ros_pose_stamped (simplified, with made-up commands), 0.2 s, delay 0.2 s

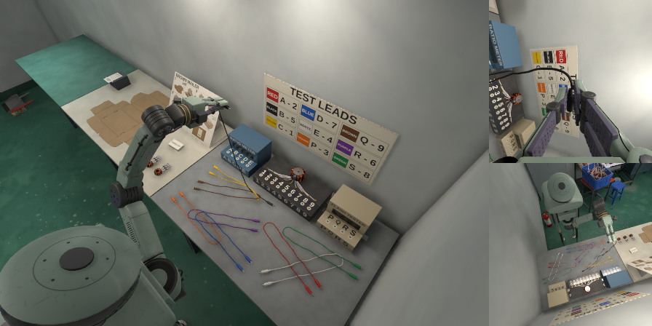R 720 189 556, 94 3 -33, 34 -5 94, 10. Base. Camera 262 -396 1122, 44 46 -77, 69 -73 -4
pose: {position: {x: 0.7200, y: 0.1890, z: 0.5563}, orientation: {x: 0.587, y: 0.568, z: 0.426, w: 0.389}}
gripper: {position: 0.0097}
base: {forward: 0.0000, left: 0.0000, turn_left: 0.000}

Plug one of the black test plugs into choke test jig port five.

pose: {position: {x: 0.7137, y: 0.2363, z: 0.6722}, orientation: {x: 0.452, y: 0.582, z: 0.416, w: 0.533}}
gripper: {position: 0.0002}
base: {forward: -0.0001, left: 0.0000, turn_left: 0.000}
